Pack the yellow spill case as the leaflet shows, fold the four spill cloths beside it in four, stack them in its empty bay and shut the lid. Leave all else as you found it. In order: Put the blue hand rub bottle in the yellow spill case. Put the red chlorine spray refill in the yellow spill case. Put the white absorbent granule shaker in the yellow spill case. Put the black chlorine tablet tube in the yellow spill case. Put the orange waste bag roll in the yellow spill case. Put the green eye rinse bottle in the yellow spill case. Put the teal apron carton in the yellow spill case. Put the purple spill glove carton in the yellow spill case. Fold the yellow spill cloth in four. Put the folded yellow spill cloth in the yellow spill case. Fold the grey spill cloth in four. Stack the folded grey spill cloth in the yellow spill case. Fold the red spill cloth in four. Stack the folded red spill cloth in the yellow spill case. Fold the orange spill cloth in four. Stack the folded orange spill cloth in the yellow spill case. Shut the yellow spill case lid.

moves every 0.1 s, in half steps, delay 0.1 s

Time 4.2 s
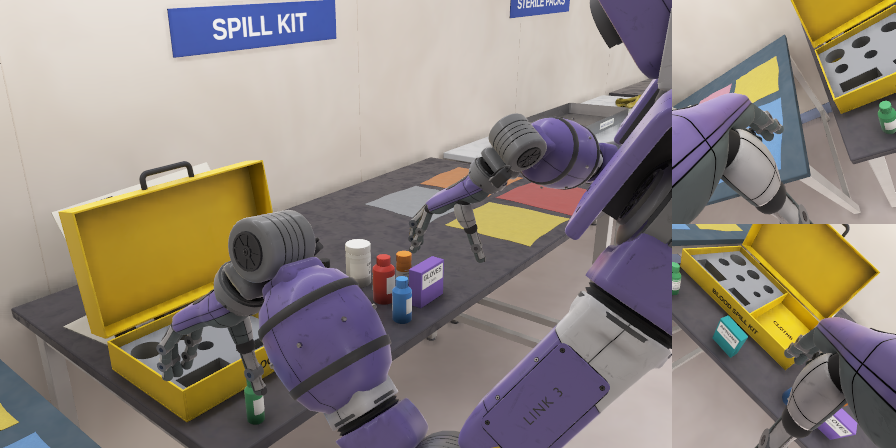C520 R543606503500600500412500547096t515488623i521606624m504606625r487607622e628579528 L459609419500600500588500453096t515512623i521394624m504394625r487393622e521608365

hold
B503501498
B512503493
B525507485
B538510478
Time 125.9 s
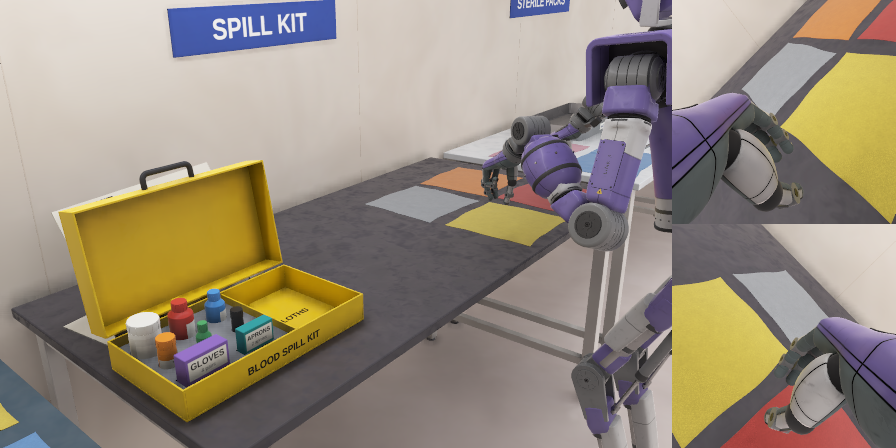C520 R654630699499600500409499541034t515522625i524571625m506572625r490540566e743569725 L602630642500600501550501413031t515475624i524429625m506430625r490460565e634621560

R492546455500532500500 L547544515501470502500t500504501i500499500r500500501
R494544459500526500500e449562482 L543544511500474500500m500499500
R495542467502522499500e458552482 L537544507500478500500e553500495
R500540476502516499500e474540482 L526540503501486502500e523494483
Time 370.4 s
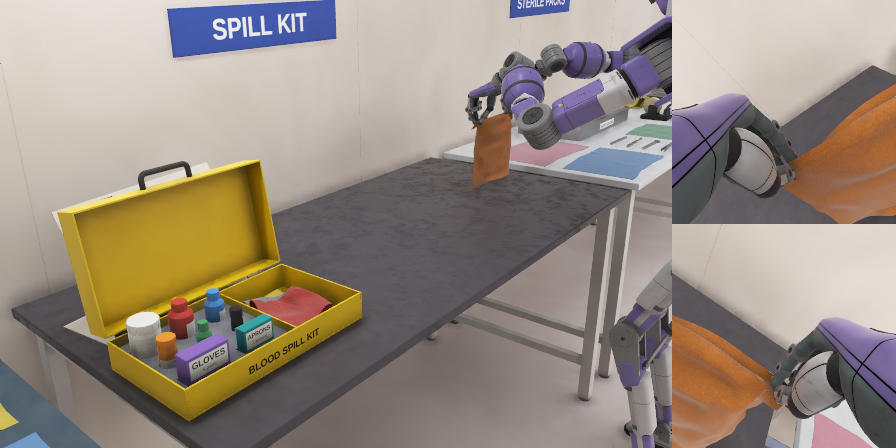C520 R645602791489599510427485567000t516547621i524557625m504555624r490543556e742564785 L610602753489599510573514433000t516458622i523443625m506445624r490457556e630589663

R522520481496500497500 L520522482499500498500
R523520478 L524520480496500497500e500508482
R524520480498500496500 L523518478496500497500
R524520480498500496500 L523518478496500497500
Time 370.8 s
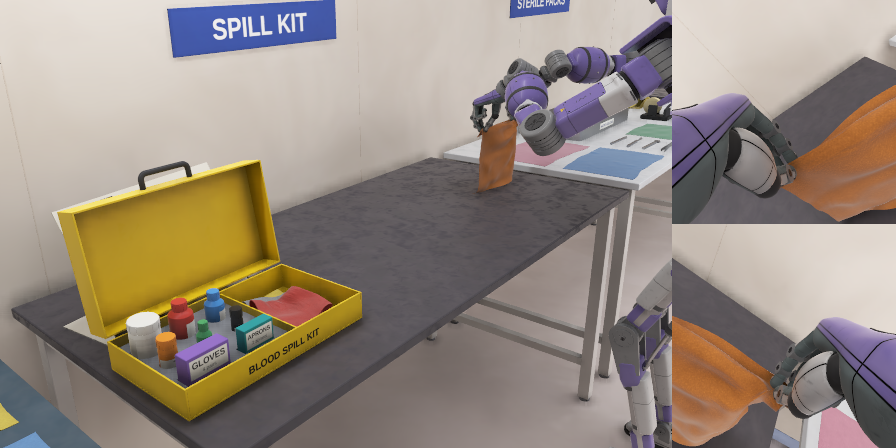C520 R649607787491599508427488567000t516547621i524557625m504555624r490543556e745567785 L614607749492599508573512433000t516458622i523443625m506445624r490457556e631591659

R523520478496500497500e514502502 L524520480
R521520479496500497500 L524520480498500496500
R522520481 L521522479496500497500
R523526478498500496500 L523526478496500497500
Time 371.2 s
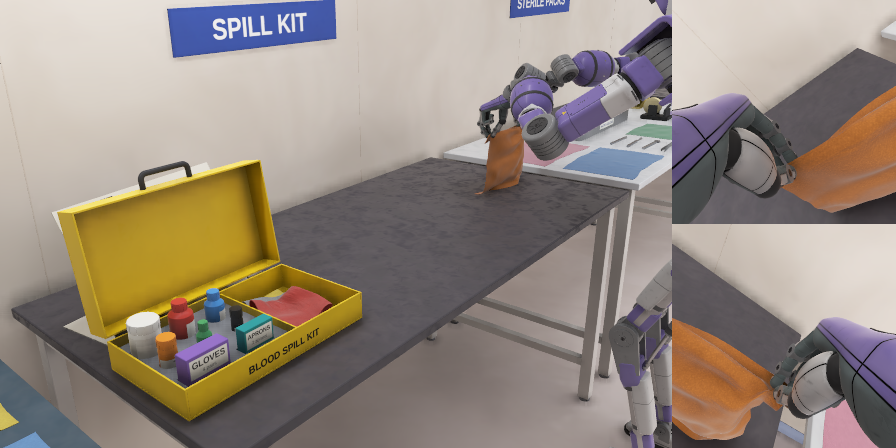C520 R654611782493600506427491567000t516547621i524557625m504555624r490543556e748568785 L619611745493600507573510433000t516458622i523443625m506445624r490457556e632594655

R525528477498500496500 L523528478496500497500
R525530477496500497500 L523530478
R524530480496500497500 L523530478498500496500
R524532480 L524532480498500496500
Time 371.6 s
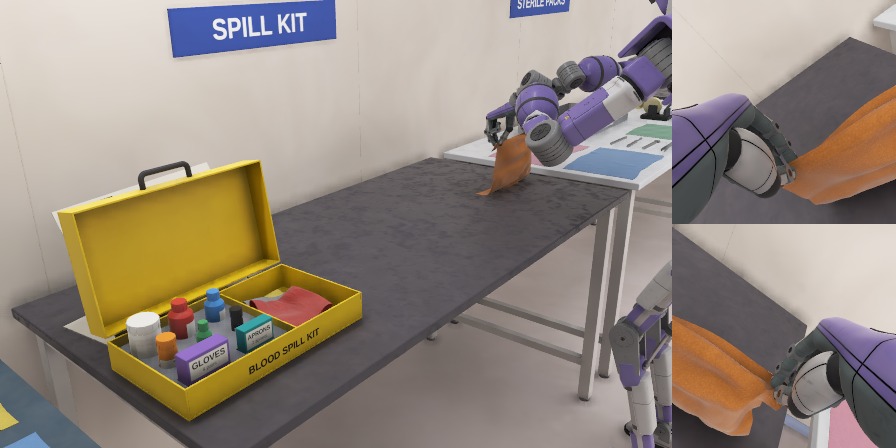C520 R659617778495600505426493567000t516547621i524557625m504555624r490543556e751571785 L623617740495600505574507433000t516458622i523443625m506445624r490457556e633597651

R523532478498500496500 L524532480
R521532479 L524530480497500499500
R522530481497500499500 L523532478496500497500
R524532480496500497500 L521532479
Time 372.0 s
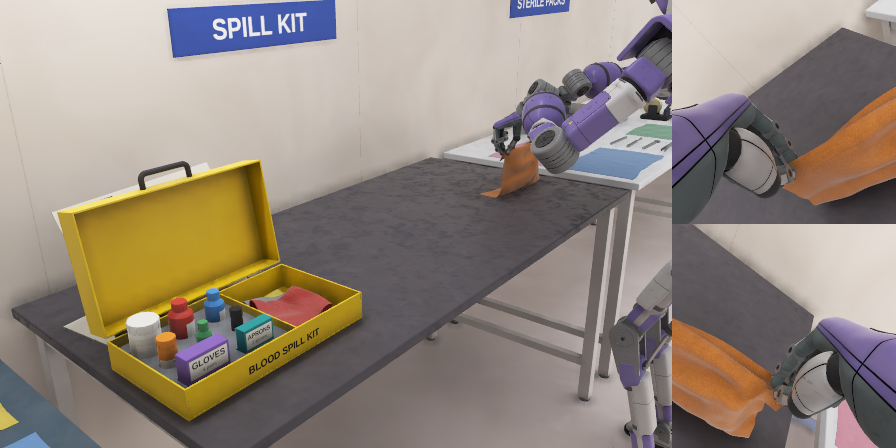C520 R663623773497600503426495567000t516547621i524557625m504555624r490543556e754574784 L629623735497600503574505433000t516458622i523443625m506445624r490457556e636601646

R523530478e510508498 L521530479498500496500
R521530479 L521532479
R521530479499500498500 L524532480496500497500e506508480
R522530481496500497500 L522530481
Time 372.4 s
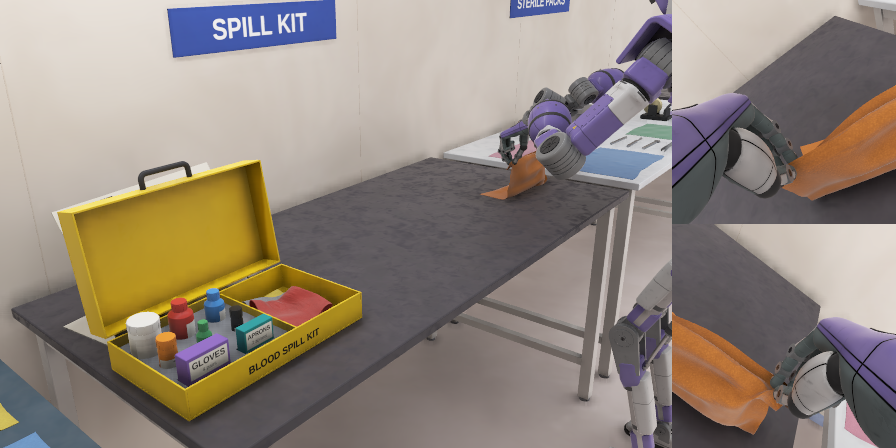C520 R668630769498600502426497568000t516547621i524557625m504555624r490543556e756577783 L633630731499600502574502433000t516458622i523443625m506445624r490457556e638603641

R522530481496500497500 L520528482497500499500
R517524485 L516524483
R513516490499500498500 L513516490499500498500
L506508495
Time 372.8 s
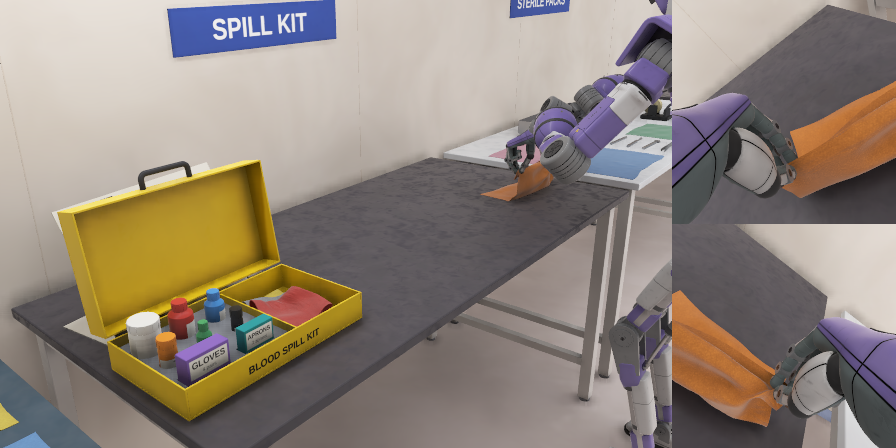C520 R673636765500600500426499568000t516547621i524557625m504555624r490543556e759580782 L638636727500600500574500433000t516458622i523443625m506445624r490457556e640605638

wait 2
R500500500
hold
R500502500 L498500501
R502508499500502500500 L497506504499502498500
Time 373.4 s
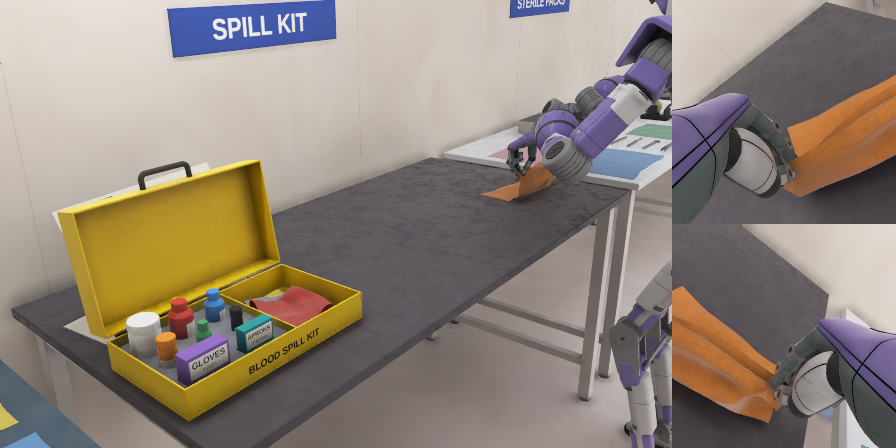C520 R673636764500600500426500568000t516547621i524557625m504555624r490543556e759580782 L638637726500600500574500433000t516458622i523443625m506445624r490457556e640605637

R504516498499504498500 L494514507499506498500
R505522497498506496500 L491520513496508497500
R505526497496508497500 L488524517496510497500
R504528500496508497500 L488524517496508497500
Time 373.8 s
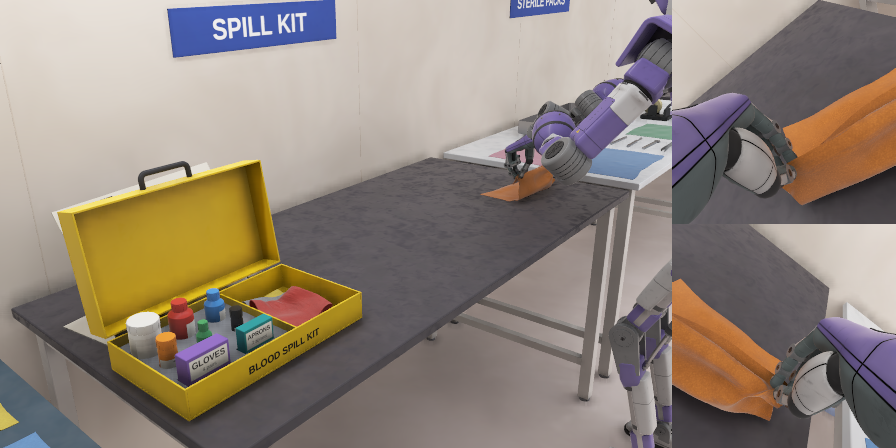C520 R674640764502600499429502570000t516547621i524557625m504555624r490543556e759581781 L637640728502600498571497430000t516458622i523443625m506445624r490457556e640605638

R501528502496506497500 L486524518496506497500
R496526506496506497500e490504498 L486522518498506496500
R492524511496506497500 L484522518499506498500
R489520514499506498500 L484520518497506499500
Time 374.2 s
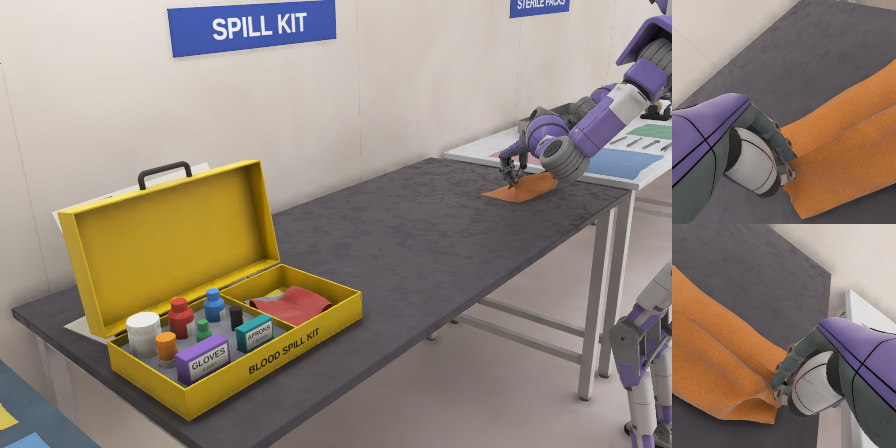C520 R674646765504600496432505573000t516547621i524557625m504555624r490543556e758584780 L634645732504600496567494426000t516458622i523443625m506445624r490457556e640605640

R490518516499506498500 L485520520496506497500
R488520517496506497500 L485520520
R488520517496506497500 L484522518499504498500
R488518517497504499500 L484520518497504499500
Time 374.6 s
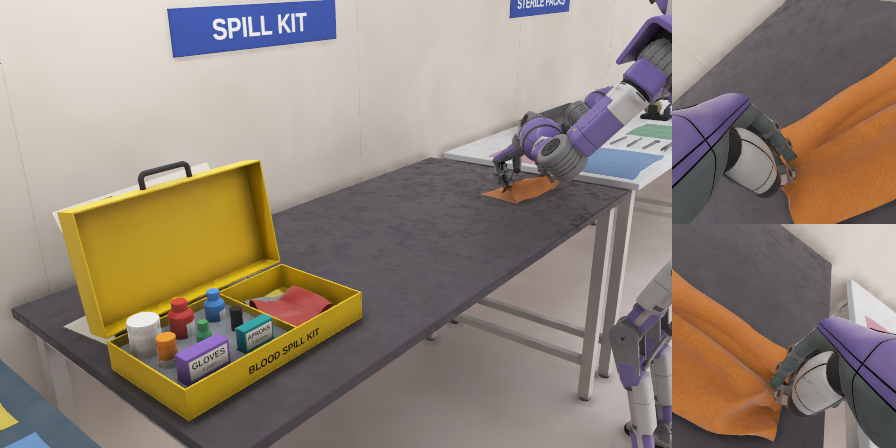C520 R672650768505600494436508576000t516547621i524557625m504555624r490543556e755585780 L631649736505600494565492424000t516458622i523443625m506445624r490457556e640605644

R487516515497504499500 L484520518496504497500
R491514513 L487516515499504498500
R494510510499502498500 L492512511499504498500
R497506504499502498500 L494506505
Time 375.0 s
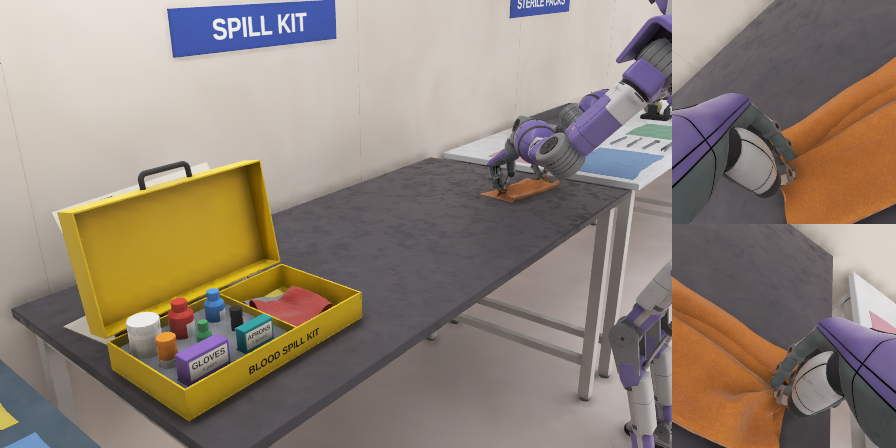C520 R670653771506600492438510578000t516547621i524557625m504555624r490543556e753586779 L628653739507599492562490422000t516458622i523443625m506445624r490457556e640605648

R498502501 L496502502500500500500
L500500500
hold
hold
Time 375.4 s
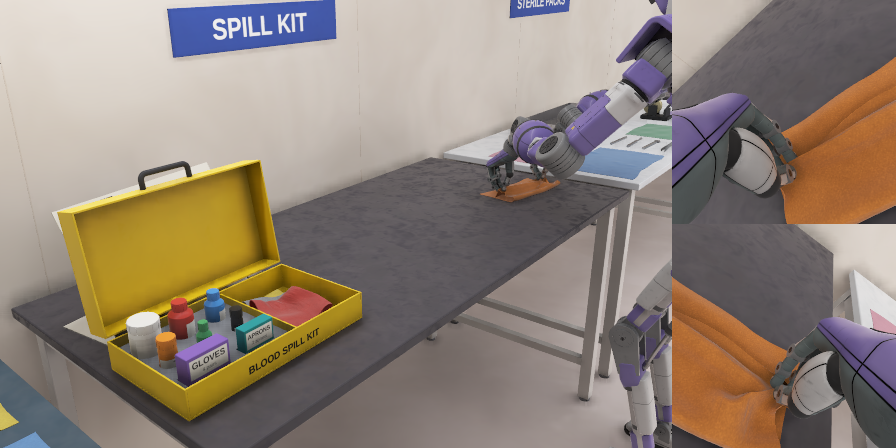C520 R669654771507599492438511578000t516547621i524557625m504555624r490543556e752586779 L628654740507599492562489422000t516458622i523443625m506445624r490457556e640605649

hold
R500500500503500501500 L500500500503500501500
R500500500504500505500 L500500500504500505500
R500500500504500505500 L498498501504500505500
R501500502506500504500 L500498500506500504500
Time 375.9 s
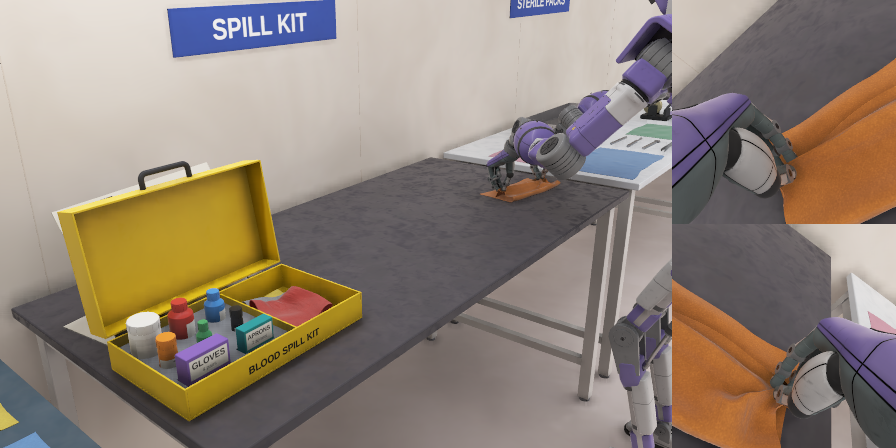C520 R669654771505600494438508578000t516547621i524557625m504555624r490543556e752587778 L628654740505600494562492422000t516458622i523443625m506445624r490457556e640605648

R501500502507500506500 L500500500507500506500
R500500500507500506500 L500502500507500506500
R500500500504500505500 L500500500506500504500
R498500501506500504500 L498498501506500504500e498498492
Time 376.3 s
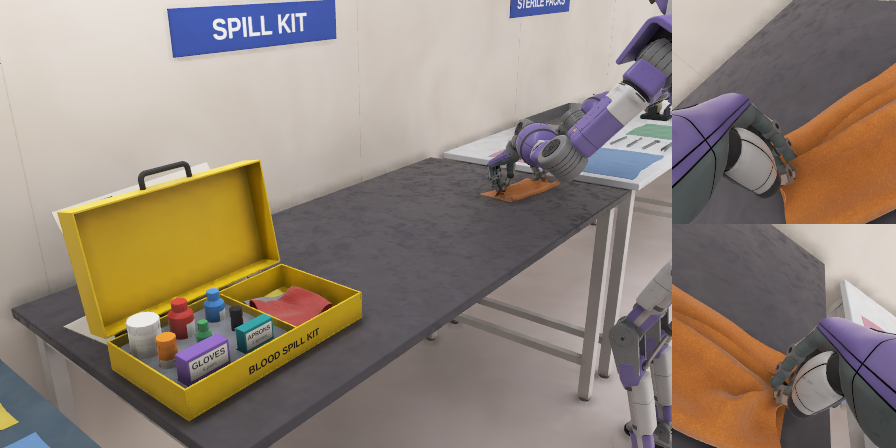C520 R669654771501600499438502578000t516547621i524557625m504555624r490543556e754588778 L628654740502600498562498421000t516458622i523443625m506445624r490457556e641606646

R499500503507500506500 L498500501507500506500e498498492
R500500500507500506500 L498500501505500506500
R500500500505500506500 L500502500504500505500
R501500502504500505500 L500500500506500504500
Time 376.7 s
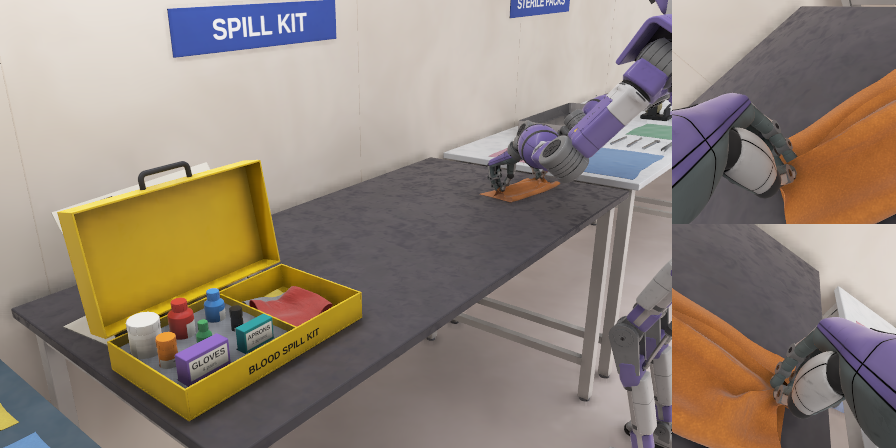C520 R669654772498600503438496578000t516547621i524557625m504555624r490543556e754588778 L627654741498600503562503422000t516458622i523443625m506445624r490457556e641606644

R499500503506500504500 L500500500507500506500
R499500503507500506500 L500500500507500506500
R500500500507500506500 L501500502506500504500
R500500500507500506500 L500500500506500504500
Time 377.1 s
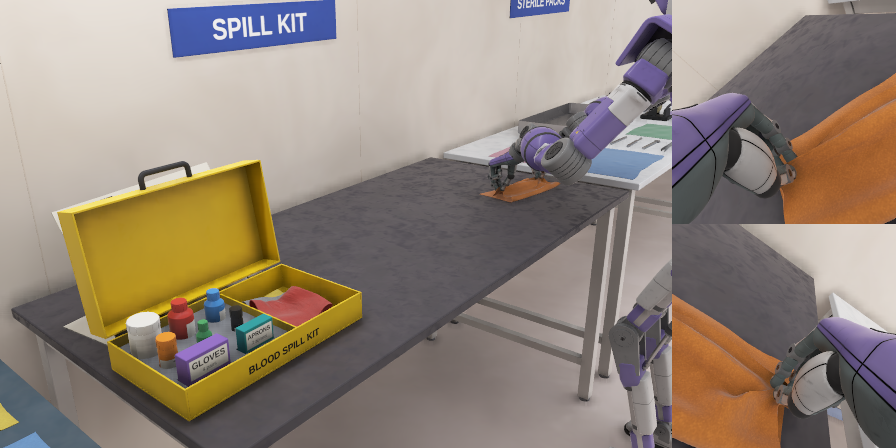C520 R668654772494600507438491578000t516547621i524557625m504555624r490543556e755589777 L627654741494600507562509422000t516458622i523443625m506445624r490457556e642607642

R500500500506500504500 L498500501507500506500
R500500500504500505500 L498500501507500506500
R501500502505500506500 L500500500505500506500
R501500502507500506500e501498502 L500500500505500506500
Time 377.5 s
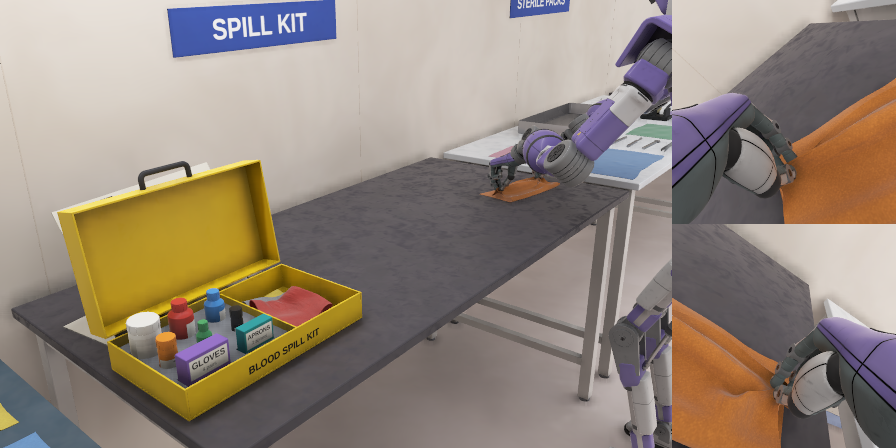C520 R668654772491599511439485578000t516547621i524557625m504555624r490543556e756590776 L627653741491599512561515422000t516457622i523443625m506445624r490457556e643608641

R501500502506500504500 L501500502506500504500
R498500501506500504500 L498500501506498504500
R499502503507500506500 L498500501507500506500
R500502500507500506500 L500502500507500506500
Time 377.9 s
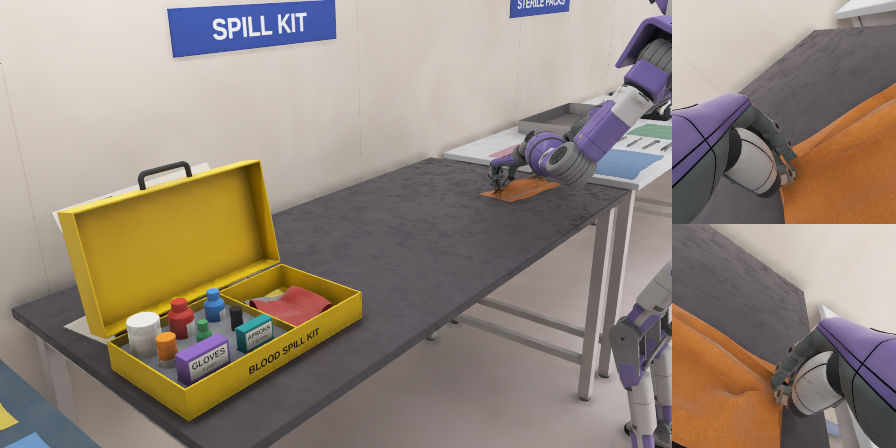C520 R668654773487598516439480577000t516547621i524557625m504555624r490543556e756590776 L626654742487598516561520424000t516457622i523443625m506445624r490457556e644609639

R502504499 L500504500
R502508499 L502508499503500501500
R502510499501500502500 L501510497501500502500
R501508497 L501510497t503478490
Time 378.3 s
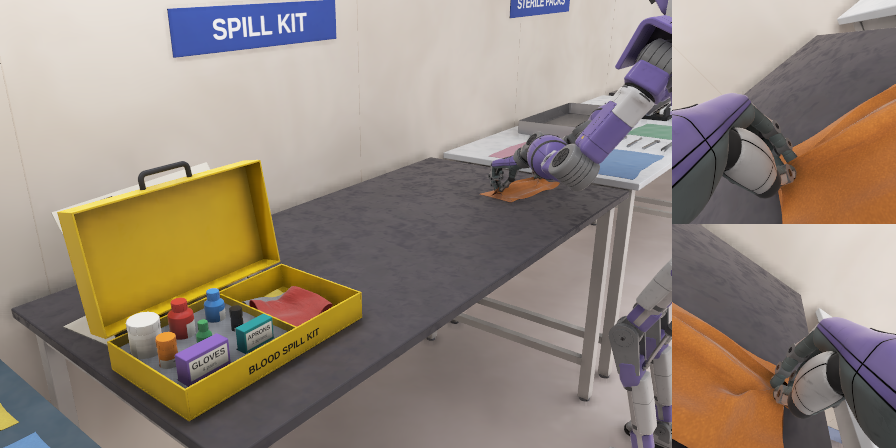C520 R668655773485597518440476576000t516547621i524557625m504555624r490543556e757592776 L627655742485597519560524424000t516457622i523443625m506445624r490457556e645610638

R500504500t502512494i498492497m501493496r500499502 L500504500t502485494i498510497m500508496r500501502
R497502504t500498500i499498499m502499499r500498506 L498502501t500498499i500503499m500501499r500502506
R497500504t499484503i500507501m501509501r500497507 L497498504t499512502i500494500m500492501r500503507
R496498502t499487503i500503500m501505501r500498507 L497498504t499509502i500497500m500495501r500502507
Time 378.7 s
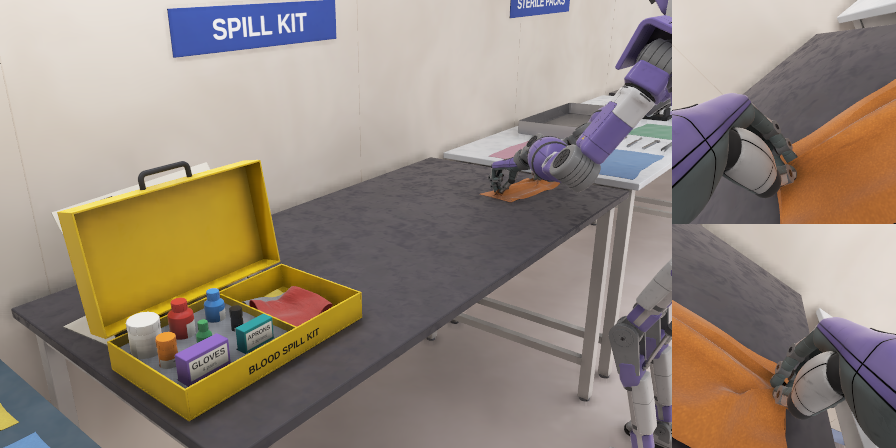C520 R668656773484597519440476576000t516545622i524558625m506556624r490541560e757592775 L626656742485597519560524424000t516459622i523443625m506444624r490459560e646610638

R496494502t499484503i500508501m500510502r500500505 L497496504t499514502i500492501m500491501r500500505
R496492502t500494501i500503501m500503501 L496494502t500505501i500497501m500497501
R499490503t500493500i500507500m500507500 L496490502t500508500i500493500m500493500
R499490503t500494500i500506500m500506500 L498490501t500506500i500494500m500494500
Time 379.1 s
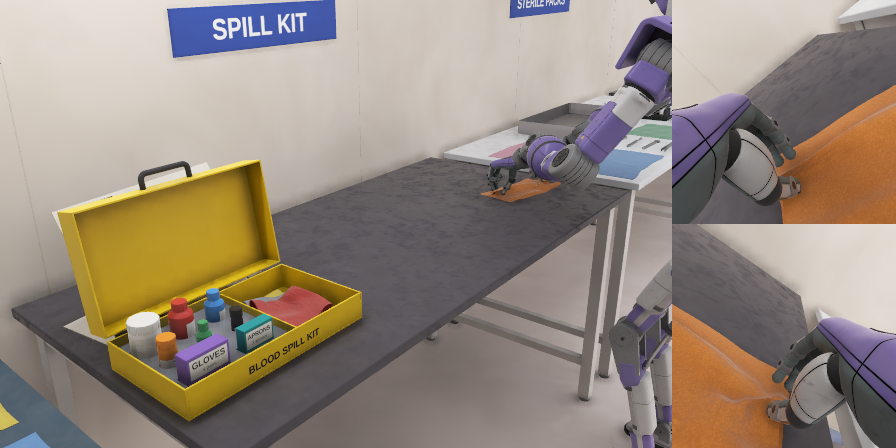C520 R667654773484597519440476576021t515529625i524565626m506565626r490540566e756592775 L626654742485597519560524424021t515471625i523436626m506436626r490460566e646610639

hold
Rm500502500 L500498500
R500500500
hold
R500498500t500499500i500501500m500501500 L500498500t500502500i500498500m500498500
R502490499499496498500t500498500i500502500m500502500 L500490500500504500500t500506500i500494500m500494500
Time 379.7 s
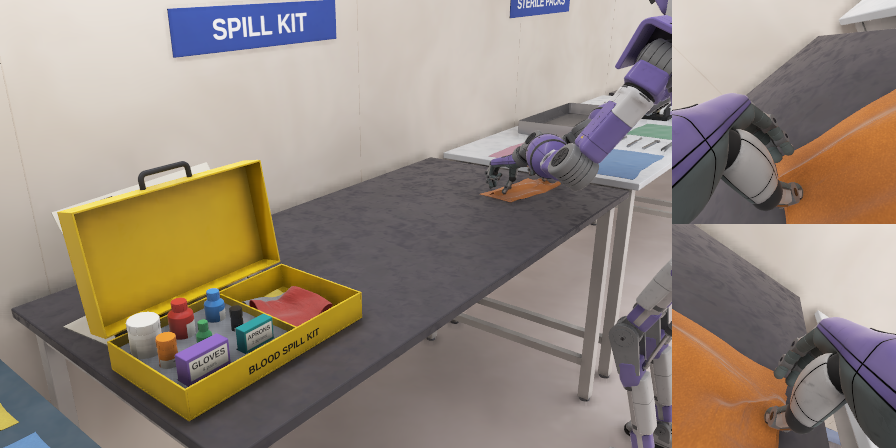C520 R667653774484597519440476576032t515523625i524570626m506570625r490540566e756591776 L626653742485597519560524424032t515477624i523430626m506430625r490460566e645610639

R502478499499492498500 L502478499499510498500
R504464500498488496500 L504466500496516497500
R510454502496482495500 L504460500496520497500
R515450508495478494500e531452528 L507462501496524497500i500499500
